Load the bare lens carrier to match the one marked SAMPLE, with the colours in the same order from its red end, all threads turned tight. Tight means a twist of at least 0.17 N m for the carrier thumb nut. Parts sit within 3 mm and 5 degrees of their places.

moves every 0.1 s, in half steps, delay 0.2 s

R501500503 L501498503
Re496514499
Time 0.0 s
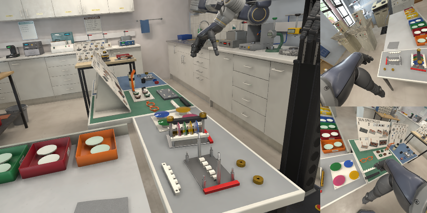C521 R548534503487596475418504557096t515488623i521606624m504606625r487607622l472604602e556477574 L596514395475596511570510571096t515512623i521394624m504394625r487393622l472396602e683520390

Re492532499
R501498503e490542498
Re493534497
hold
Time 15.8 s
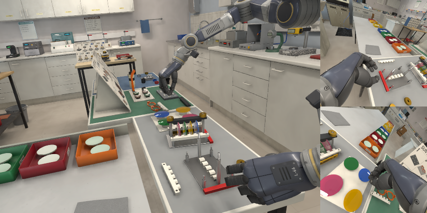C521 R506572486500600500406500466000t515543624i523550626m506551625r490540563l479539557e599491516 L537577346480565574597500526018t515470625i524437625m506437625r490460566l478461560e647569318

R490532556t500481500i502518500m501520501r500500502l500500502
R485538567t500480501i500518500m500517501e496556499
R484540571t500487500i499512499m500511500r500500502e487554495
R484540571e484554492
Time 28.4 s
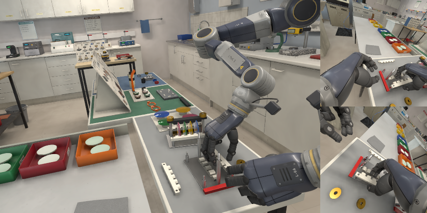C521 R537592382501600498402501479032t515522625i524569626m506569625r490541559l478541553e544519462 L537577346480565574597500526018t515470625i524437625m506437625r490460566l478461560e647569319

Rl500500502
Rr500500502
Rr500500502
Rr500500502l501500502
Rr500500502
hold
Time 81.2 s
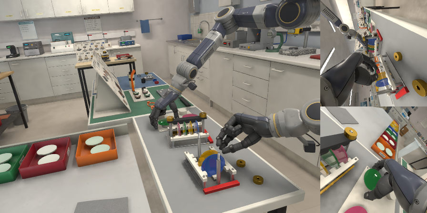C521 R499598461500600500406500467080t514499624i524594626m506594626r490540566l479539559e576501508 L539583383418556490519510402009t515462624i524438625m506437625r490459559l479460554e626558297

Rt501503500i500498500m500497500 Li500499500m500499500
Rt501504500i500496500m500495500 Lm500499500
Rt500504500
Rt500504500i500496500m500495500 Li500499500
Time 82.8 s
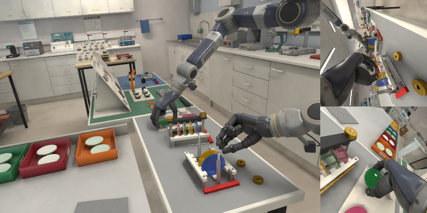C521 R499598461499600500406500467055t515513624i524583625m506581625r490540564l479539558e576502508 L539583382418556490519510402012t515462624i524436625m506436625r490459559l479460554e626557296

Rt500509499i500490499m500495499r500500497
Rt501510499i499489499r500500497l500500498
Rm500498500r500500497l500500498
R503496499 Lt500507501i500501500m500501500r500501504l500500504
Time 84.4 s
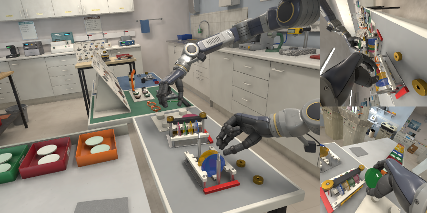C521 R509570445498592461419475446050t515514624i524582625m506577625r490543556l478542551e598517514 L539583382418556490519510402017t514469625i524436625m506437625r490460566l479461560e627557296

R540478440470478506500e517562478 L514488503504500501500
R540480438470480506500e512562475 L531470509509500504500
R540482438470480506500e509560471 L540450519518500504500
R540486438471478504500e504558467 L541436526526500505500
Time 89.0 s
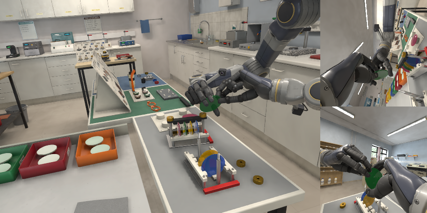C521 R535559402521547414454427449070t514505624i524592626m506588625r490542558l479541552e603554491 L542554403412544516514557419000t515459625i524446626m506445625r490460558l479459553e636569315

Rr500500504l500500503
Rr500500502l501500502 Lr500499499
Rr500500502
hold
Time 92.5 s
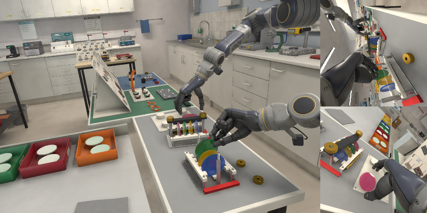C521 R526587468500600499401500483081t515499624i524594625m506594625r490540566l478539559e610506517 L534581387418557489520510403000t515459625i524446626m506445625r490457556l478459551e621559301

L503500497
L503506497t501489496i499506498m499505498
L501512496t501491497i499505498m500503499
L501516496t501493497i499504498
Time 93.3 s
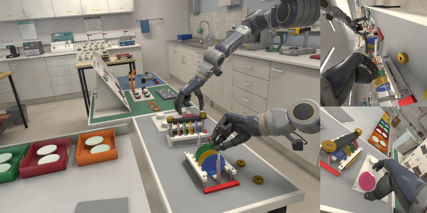C521 R526587468500600500401500483081t515499624i524594625m506594625r490540566l478539559e610506517 L534586387418557490520510403000t515460625i524446626m506444625r490457556l478459551e624560302

Lr500501502l501501502
L503500499r500501502
Lt501495498l500500502
Lt500501500i500499500m500499500r500500499l501500500
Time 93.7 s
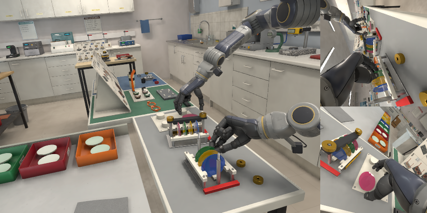C521 R526587468500600500401500483081t515499624i524594625m506594625r490540566l478539559e610506517 L534586386418557489520510403000t515460625i524446626m506444625r490458559l479460554e624560302

Lt500500501r500500499
Lt500499500
Lt500499500i500499500m500499500
hold
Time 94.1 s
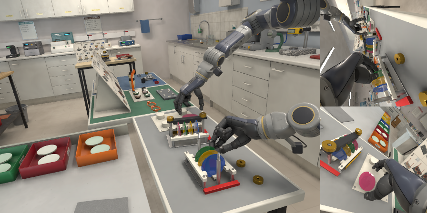C521 R526587468500600500401500483081t515499624i524594625m506594625r490540566l478539559e610506517 L534587387418557489520510403002t515461625i524445626m506443625r490459560l479460554e624560302

Li500499500
Li500499500m500499500
hold
Li500499500
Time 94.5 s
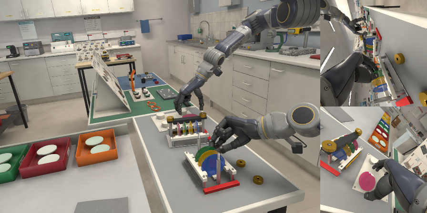C521 R526587468500600500401500483081t515499624i524594625m506594625r490540566l478539559e610506517 L534587387418557489520510403003t515461625i524443626m506442625r491459560l479460554e624560302

Lm500499500
Li500499500
hold
Li500499500m500499500
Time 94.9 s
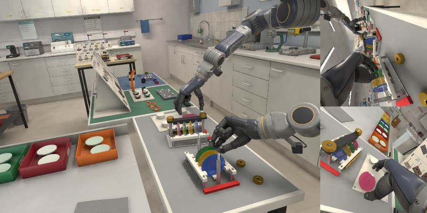C521 R526587468500600500401500483081t515499624i524594625m506594625r490540566l478539559e610506517 L534587387418557489520510403004t515461625i524442626m506441625r491459560l479460554e624560302

hold
L505498498i500499500
L507496498m500499500
L509494499i500499500
L513492500
L516488502i500499500m500499500
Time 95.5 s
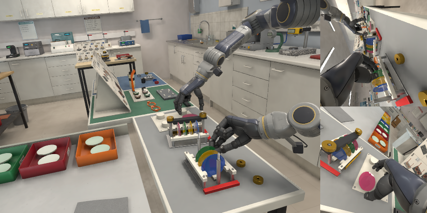C521 R526587468500600500401500483081t515499624i524594625m506594625r490540566l478539559e610506517 L535586386418557490520510403005t515461625i524441626m506440625r491459560l479460554e624560302

L520484503
Li500499500
L506496500m500499500
Li500499500
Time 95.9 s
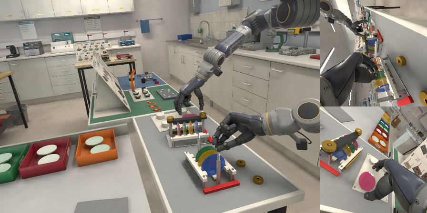C521 R526587468500600500401500483081t515499624i524594625m506594625r490540566l478539559e610506517 L538584387418557490520511403006t515460625i524440626m506439625r491459560l479460554e626560302

hold
R503502499 Li500499500m500499500
R501518496
R501536496 Li500499500
R501544496 Lm500499500
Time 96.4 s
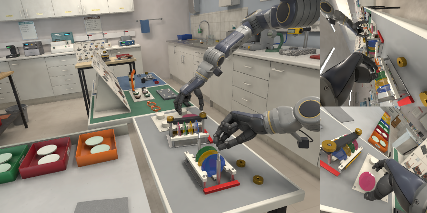C521 R526588468500600500401500483081t515499624i524594625m506594625r490540566l478539559e610508517 L538584387418557489520510403007t515460625i524439626m506438625r491459560l479460554e626561302

R501542496 Li500499500
R503524497
R503506499 Li500499500m500499500
hold
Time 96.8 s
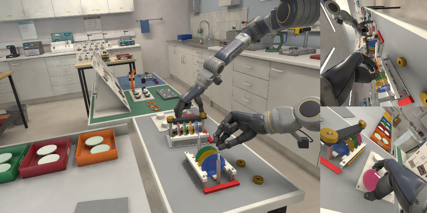C521 R526597467500600500401500483081t515499624i524594625m506594625r490540566l478539559e610515516 L538584387418557489520510403008t515460625i524438626m506437625r491459560l479460554e626561302

hold
Rt500506500i500496500m500496500 Li500499500m500499500
Rt500507500i500495500m500495500
Rt500507500m500495500
Rt500506500i500495500m500495500 Li500499500m500499500
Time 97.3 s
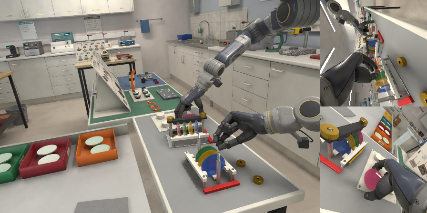C521 R526598467500600500401500483076t515502624i524592625m506592625r490540566l478539559e610516516 L538584387418557489520510403009t515460625i524437626m506436625r491459560l479460554e626561302

Rt500506500i500495500m500495500
Rt500506500i500495500m500495500
Rt500505500i500495500m500495500 Li500499500
Rt500500501i499500500m500495500
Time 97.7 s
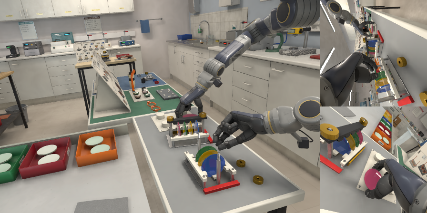C521 R526598467500600500401500483062t515509624i524586625m506586625r490540566l478539559e610516516 L538584387418557489520510403010t515460625i524436626m506435625r491459560l479460554e626561302

Rm500495500
Ri500501500m500495500 Li500499500
Rt501499500m500495500
Rm500495500
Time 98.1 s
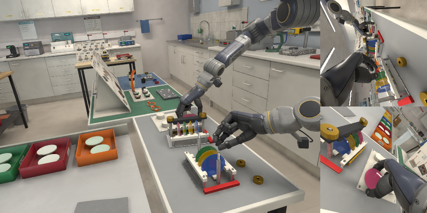C521 R526598467500600500401500483059t514509625i523585625m506580625r490540566l478539559e610516516 L538584387418557489520510403011t515460625i524435626m506434625r491459560l479460554e626561302

Rm500495500
Rt500499500m500495500
Rt500502500i500499500m501500500 Li499500500
Rt500508500i500497500m500499500r500500498l500500499
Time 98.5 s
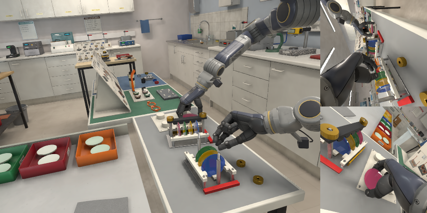C521 R526598467500600500401500483057t515508625i524585625m506575625r490540566l478539559e610516516 L538584387418557489520510403011t515460625i524434626m506434625r491459560l479460554e626561302

Rt500513499i499494500m500498499r500500497l501500497
Rm500495498
Rt500511499i500493500m500492498r500500497l501501497
Rm500491498r500500497l501500498
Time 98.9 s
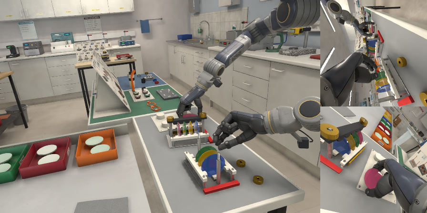C521 R526598467500600500401500483052t515512624i524583625m506575625r490540564l479539558e610516516 L538584387418557489520510403011t515460625i523434626m506434625r491459560l479460554e626561302

Rt500511499m500492499l500500498
Rr500500497l500500498
hold
R503494499m500494499r500501497l500501498 Lt500508499i501503500m500503500r499501503l499501502
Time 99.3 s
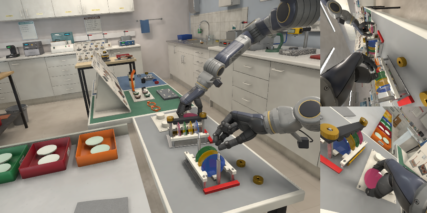C521 R526598467500600500401500483051t515511624i524581626m506573625r490540561l479540555e610516516 L538584387418557489520510403011t515460625i523434626m506434625r491459560l479460554e626561302

R503478499 Lt500509499m500502500
R503460499
R503446497492492503500t501512499r499501498l500501498 Lr500500502l500500502
R505442493483484504500e486400510 Lr500500502
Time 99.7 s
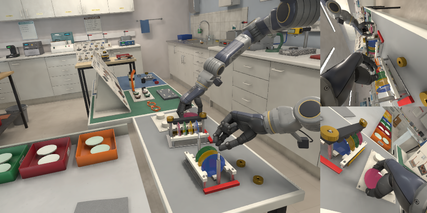C521 R526594468500600500401500483051t515511624i524581626m506573625r490541558l479541553e610512516 L538584387418557489520510403015t515467624i524437626m506436625r490460562l478461556e626561302

R504454491484486503500 Ll501500502
R502468488489490502500r500502499 Lr500500502l501500502
R505478487490490503500 Lr500500502
R505478487490490503500e472442489
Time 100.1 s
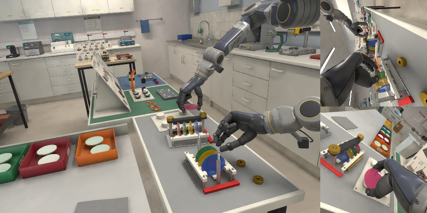C521 R526584466498599490403496474051t516511624i524581626m506573625r490542556l478542551e607494518 L538584387418557489520510403017t514469624i524437626m506436625r490460564l478461558e626561302

R505478487490492503500e471440487
R504476484490492503500e508490501
R504468472485486505500e563576515
R509462460479480505500e574610513
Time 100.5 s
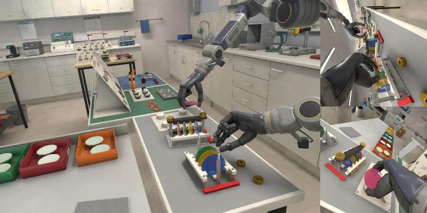C521 R527579463497599483406492468051t516511624i524581626m506573625r490543556l478542551e605485516 L538584387418557489520510403017t514469624i524437626m506436625r490460566l479461559e626560302

R511462453476476506500e555602502
R510464446474476507500e530584494
R507468441474476507500e514576490
R508474439476476506500e505576487
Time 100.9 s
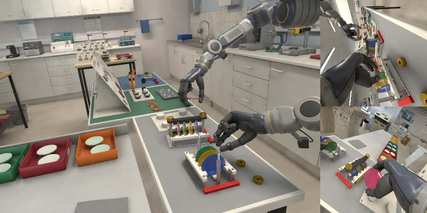C521 R528571453497594467412482456051t516511624i524581626m506573625r490543556l478542551e617506517 L538583388418557489520510403017t514469624i524437626m506436625r490460566l479461559e626561302

R510478440476476506500e495568485
R510480440474476505500 L506494500
R510482440474476507500 L521480506506500502500
R509484437476476508500 L537462510513500505500
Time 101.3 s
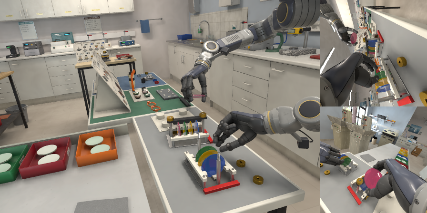C521 R530565439501586449422468445051t516511624i524581626m506573625r490543556l478542551e617521514 L538584387418557489520510403017t514469624i524437626m506436625r490460566l479461559e626561302

R509486435476476506500e471552476 L544442514521500506500
R510488433476476506500e467548475 L543430521528500506500
R509492435476478506500e466552470 L540426524531498508500
R509492435474478505500e463550467 L536422524531498508500
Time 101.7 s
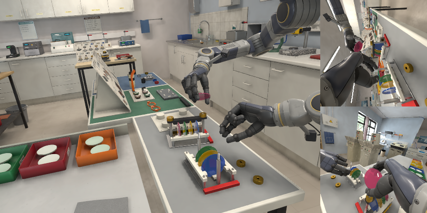C521 R532562425507575434435454440051t516512624i524581626m506573625r490543556l478542551e611534509 L545573391416555497519523405017t514469624i524437626m506436625r490460566l479461559e634562302

R509492435474476505500 L531420525531500508500
R507494436476478506500 L524424526529500507500
R507496443478480507500 L505442526525500507500
R507498453483484506500 L487464523521500506500
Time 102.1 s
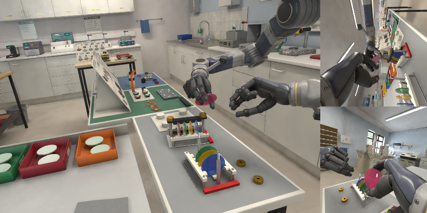C521 R534560412516564425447441439051t516511624i524581626m506573625r490543556l478542551e605542503 L552558396414550507518544412017t514469624i524437626m506436625r490460566l479461559e640564306

R505498474 L472490517
R503498493497498501500 L470508510
L484510503
L496502499
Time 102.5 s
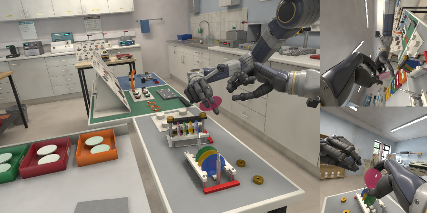C521 R535559402523555419456432441051t516511624i524581626m506573625r490543556l478542551e599549495 L548550402412546514516557419017t514469624i524437626m506436625r490460566l479461559e640568315

hold
hold
L494506500503502503500
L483512500506504507500
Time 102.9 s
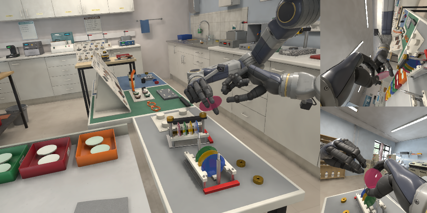C521 R535559402523554419457432441051t516511624i524581626m506573625r490543556l478542551e599550495 L547551402412545514516557419017t514469624i524437626m506436625r490460566l479461559e639568315

L478512500506504507500
L481512499507502505500
L489506500
L500502500
